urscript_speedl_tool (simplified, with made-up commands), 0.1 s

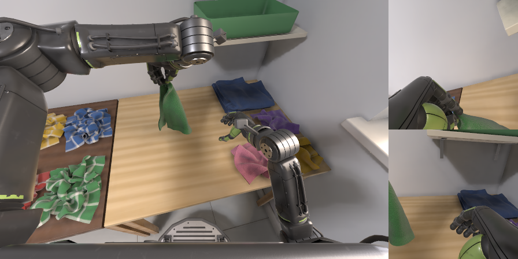R 107 438 343, -53 81 26, 22 -16 96, 60, tips 15 10 124, 21 84 125, 4 85 126, -13 85 122, -27 86 109. L -88 287 431, -18 97 19, 65 26 -72, 0, tips 11 -44 123, 23 -51 126, 3 -50 125, -13 -47 122, -27 -49 109. Base. Head 0 52. Camera 1393, 0 79 62, 100 0 0

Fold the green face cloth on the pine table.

right: speedl(in_tool([0.044, -0.027, 0.024, 0.13, -0.29, -0.37]), a=5)
right: rq_move(158)
right: set_thumb([0.000, 0.050, 0.000])
right: set_index([0.000, -0.050, 0.000])
right: set_middle([0.000, -0.047, 0.004])
right: set_ring([0.000, -0.050, 0.000])
right: set_little([0.000, -0.050, 0.000])
left: speedl(in_tool([0.000, 0.000, 0.000, 0.00, 0.00, 0.00]), a=5)
left: rq_move(255)
left: set_thumb([0.000, 0.000, 0.000])
left: set_index([0.000, 0.000, 0.000])
left: set_middle([0.000, 0.000, 0.000])
left: set_ring([0.000, 0.000, 0.000])
left: set_little([0.000, 0.000, 0.000])
set_base([0.000, 0.000, 0.00])
set_head([0.00, 0.00])
